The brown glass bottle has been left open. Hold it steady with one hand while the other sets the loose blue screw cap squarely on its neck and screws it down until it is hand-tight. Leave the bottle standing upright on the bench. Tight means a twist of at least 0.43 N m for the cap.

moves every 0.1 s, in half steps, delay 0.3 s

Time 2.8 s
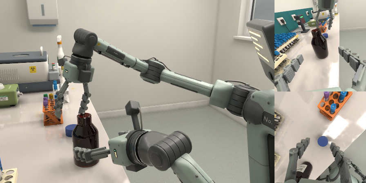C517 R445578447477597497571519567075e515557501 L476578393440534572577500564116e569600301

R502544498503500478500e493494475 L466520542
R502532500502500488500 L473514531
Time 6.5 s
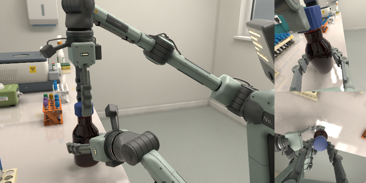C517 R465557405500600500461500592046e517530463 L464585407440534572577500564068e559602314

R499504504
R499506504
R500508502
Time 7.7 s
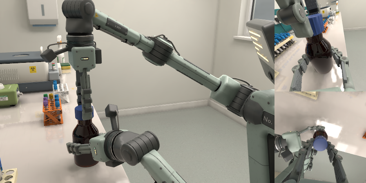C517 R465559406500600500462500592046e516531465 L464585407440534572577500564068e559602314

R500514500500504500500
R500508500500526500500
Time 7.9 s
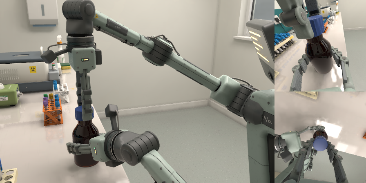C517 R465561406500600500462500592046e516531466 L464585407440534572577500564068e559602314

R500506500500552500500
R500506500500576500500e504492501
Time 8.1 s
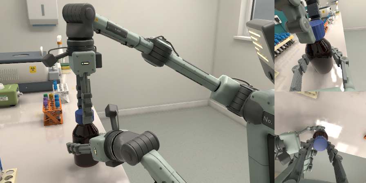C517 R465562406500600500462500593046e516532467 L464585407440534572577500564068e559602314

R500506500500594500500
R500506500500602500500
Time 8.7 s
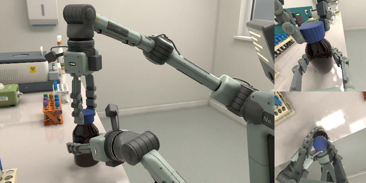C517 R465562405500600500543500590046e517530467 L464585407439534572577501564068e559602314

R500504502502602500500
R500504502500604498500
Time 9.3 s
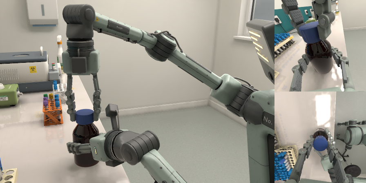C517 R465563405500600499600500496046e519527467 L464585407440535572577501564068e559602314

R502504502500604498500
R502504502500602498500
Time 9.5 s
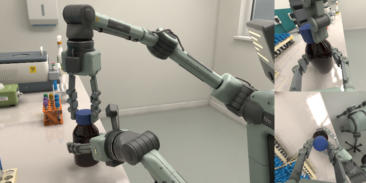C517 R465563405500600500591500459046e520525466 L464585407439534572577501564068e559602314

R502504500502602498500e511486493
R502504500502602498500
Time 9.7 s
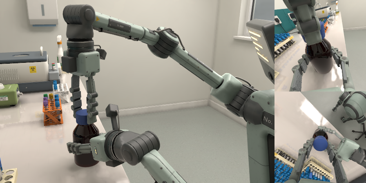C517 R465563405500600499568500427046e521524466 L464585407439534572577501564068e559602314

R502504500500602498500
R502504500500602498500e513484494
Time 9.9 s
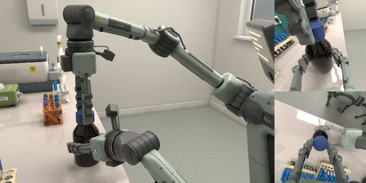C517 R465563406500600499535500406046e521523466 L464585407439534572577501564068e559602314

R502504500500602498500
R502502500502602500500
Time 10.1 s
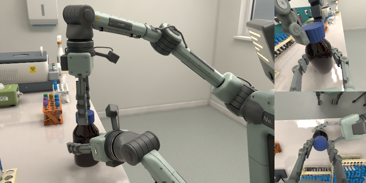C517 R465563406500600500497500400046e523521465 L464585407440534572577500564068e559602314

R502502500502602500500
R502502500500602498500e502498498
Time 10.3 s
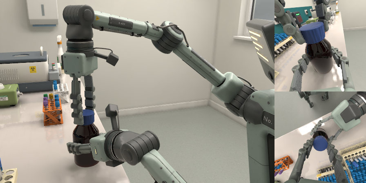C517 R465563406500600500460499408046e524520465 L464585407440534572577500564068e559601314

R502502500500600498500
R502502500500602500500e500502500
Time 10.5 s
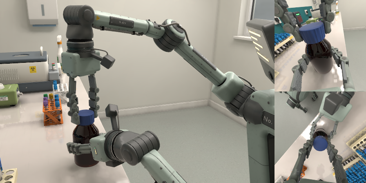C517 R465563406500600500428500431046e525518464 L464585407440534572577500564068e559601314

R502502498500600500500
R500502500500584498500
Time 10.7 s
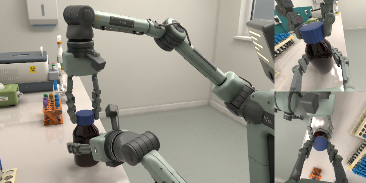C517 R465563406500600500407500463046e526518464 L464585407440534572577500564068e559602313

R500502500500564498500
R500502500500536500500
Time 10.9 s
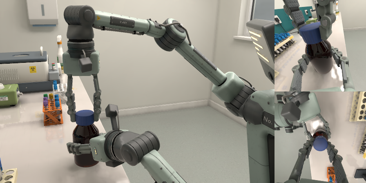C517 R465563406499600500400499501046e526518464 L464585407439534572577500564068e559602314

hold
hold
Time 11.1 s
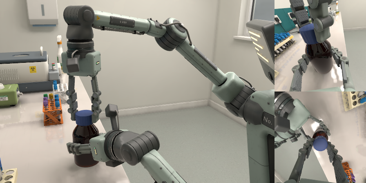C517 R465563406500600500405500530046e526517463 L464585407440534572577500564068e559602314

R500502500500500500513
hold
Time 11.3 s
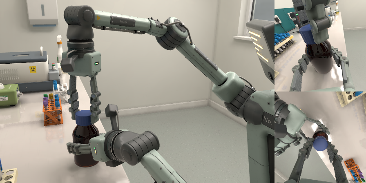C517 R465563406500600500408500540046e527517463 L464585407440534572577500564068e559602314

hold
hold
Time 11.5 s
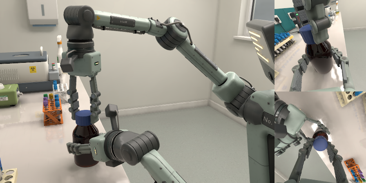C517 R465563406500600500408500540046e527517463 L464585407440534572577500564068e559602314

R500500500
hold
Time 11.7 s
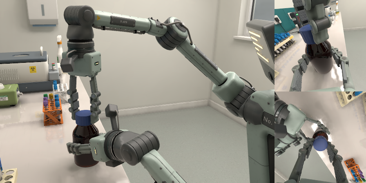C517 R465563406500600500408500540046e527517463 L464585407440534572577500564068e559602314

R500498500500496500500
R500500500500476500500
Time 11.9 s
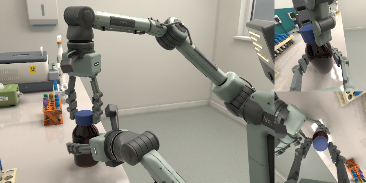C517 R465564406500600500408500540059e527517463 L464585407440534572576500564068e559602314

R500500500500452500500
R500500500500430500500
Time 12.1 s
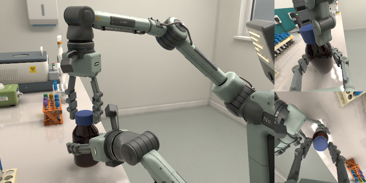C517 R465563406500600500408500540059e527517463 L464585407440534572576500564068e559602314

R500500500500416500500
R500500500500410500500
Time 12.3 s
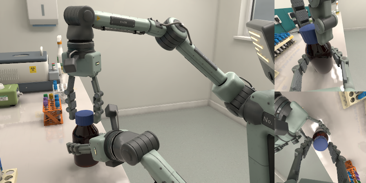C517 R465563406500600500404500528059e527517463 L464585407440534572577500564068e559602314

R500500500500408500500
R500500500500408500500
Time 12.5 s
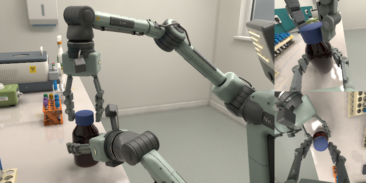C517 R465563406500600500400500498059e526518464 L464585407440534572577500564068e559602314

R500500500500408500500
R500500500500408500500
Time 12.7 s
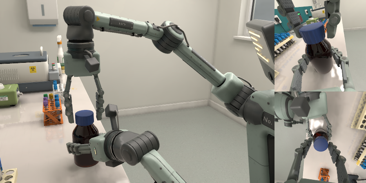C517 R465563406500600500407500464059e524520465 L464585407440534572577500564068e559602314

R500500500500408500500e494506501
R500500500500408500500
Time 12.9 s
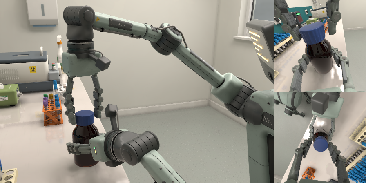C517 R465563406500600500425500434059e523521465 L464585407440534572577500564068e559602314

R500498500500412500500
R500500500500424500500
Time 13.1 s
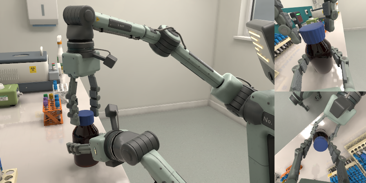C517 R465563406500600500453500412059e522523466 L464585407440534572577500564068e559602314

R500500500500442500500
R500500500500468500500
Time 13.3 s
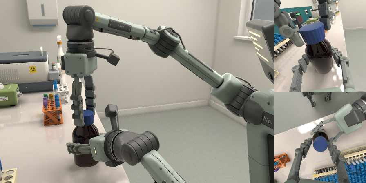C517 R465563406500600500486500401059e521523466 L464585407440534572577500564068e559602314

R500500500500490500500
hold
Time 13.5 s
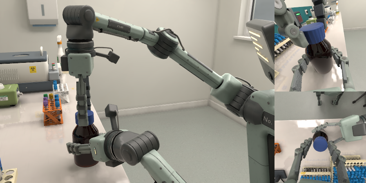C517 R465563406500600500513500401059e521525466 L464585407440534572577500564068e559602314

hold
R500500500500500500476
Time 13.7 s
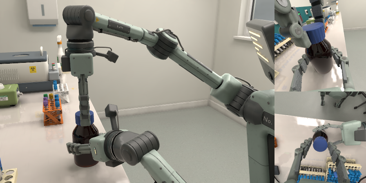C517 R465563406500600500522500402059e520525466 L464585407440534572577500564068e559602314

hold
hold
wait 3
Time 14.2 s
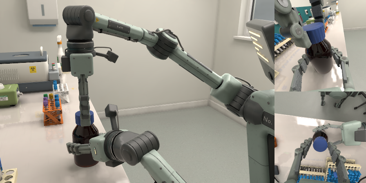C517 R465563406500600500522500402059e520525466 L464585407440534572577500564068e559602314

hold
hold
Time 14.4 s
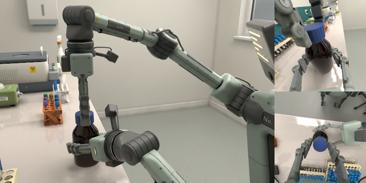C517 R465563406500600500522500402051e520525466 L464585407440534572577500564068e559602314

R500500500500514500500
R500500500500540500500
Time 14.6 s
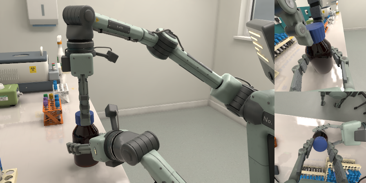C517 R465563406500600500522500402046e520525466 L464585407440534572577500564068e559602314

R500500500500566500500
R500500500500586500500
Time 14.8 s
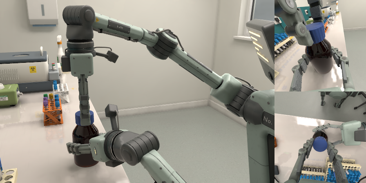C517 R465563406500600500521500402046e520525466 L464585407440534572577500564068e559602314

R500500500502598500500e513482494
R500500500502602500500
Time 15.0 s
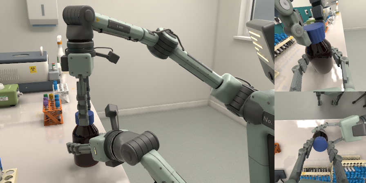C517 R465563405500600500501500400046e520525466 L464585407440534572577500564068e559602314

R500500502502602500500
R500500502500600500500
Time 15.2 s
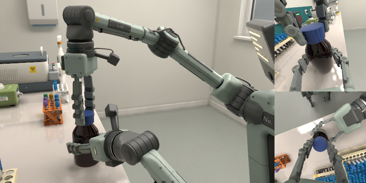C517 R465563405500600500467500406046e521524466 L464585407440535572577500564068e559601314

R500500502500602500500
R500500502502602500500
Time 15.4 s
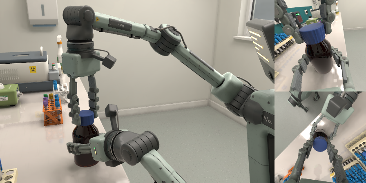C517 R465563405500600500433500426046e522522466 L464585407440534572577500564068e559601314

R500500500502592500500e514486488
R500500500502576500500
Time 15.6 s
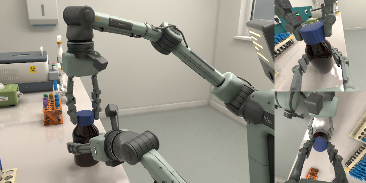C517 R465563405500600499410500456046e523521465 L464585407440535572577500564068e559601314

R502500502500554498500
R500500502500526500500
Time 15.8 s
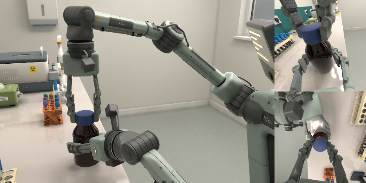C517 R465563405500600500400500492046e524519465 L464585407440534572577500564068e559601314

hold
hold
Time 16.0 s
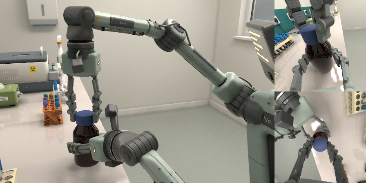C517 R465563405500600500401500517046e526518463 L464585407441534573578500563068e559602314

R500500500500526500500
R500500500500546500500
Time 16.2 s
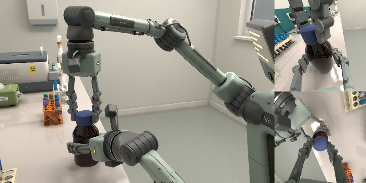C517 R465563406500600500402500522046e526518464 L464585407441534573578500563068e559602314

R500500500500534500500
hold
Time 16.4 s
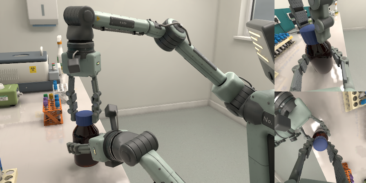C517 R465563406500600500403500524046e526518464 L464585407441534573578500563068e559602314

R500500500500506498500
R500500500
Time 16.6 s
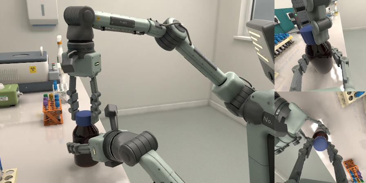C517 R465563406499600500408500540045e526517463 L464585407441534573578500563068e559602314

hold
R500500500500504500524 L500500500500494500531
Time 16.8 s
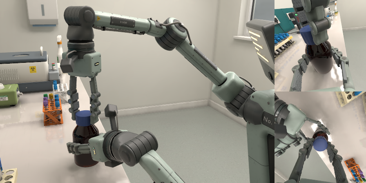C517 R465563406500600500409500541045e527517463 L464585407441535573578500563068e559602314

hold
R500500500
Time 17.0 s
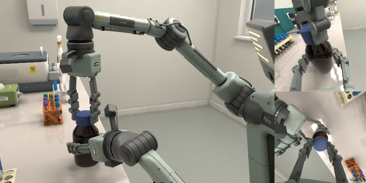C517 R465563406500600500409500541045e526517463 L464585407441535573578500563068e559601314

hold
hold
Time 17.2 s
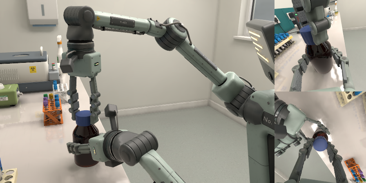C517 R465563406500600500409500541045e526517463 L464585407441535573578500563068e559601314

hold
hold
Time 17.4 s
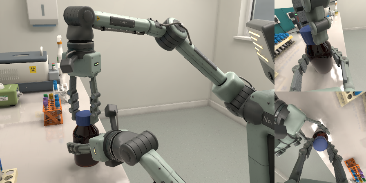C517 R465563406500600500409500541047e526517463 L464585407441535573577500563068e559601314

hold
R502496500 L500498498
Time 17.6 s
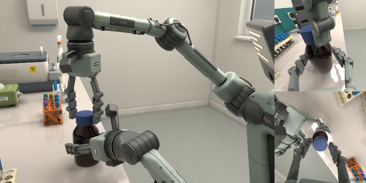C517 R465563406500600500409500542068e526517463 L464585407440535572577500564087e559601314

R504474503 L508494489
R506452503500498502500 L517490478
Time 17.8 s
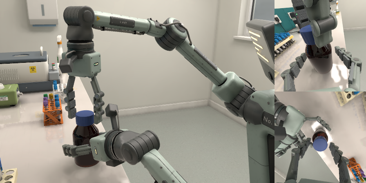C517 R465563406500600500409500542069e526517463 L464585407439535572576500565099e559601314

R509444505496486512500 L527486469
R515450510491472523500 L534482462
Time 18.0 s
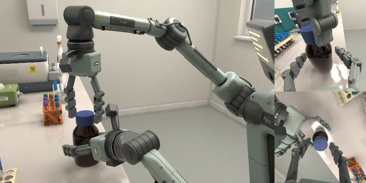C517 R465563406500600500409500543069e527517463 L464585407439535572576500565099e559601313

R522456517488466527500 L538476457
R527464520490466529500e544470587 L541476451500502500500
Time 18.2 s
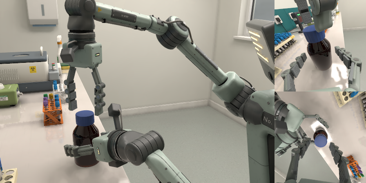C517 R466556406498600500409498541069e528516462 L466583404439535571576500565099e561601311

R533474521490466529500 L543478450
R539482524490468527500e532502601 L543476452
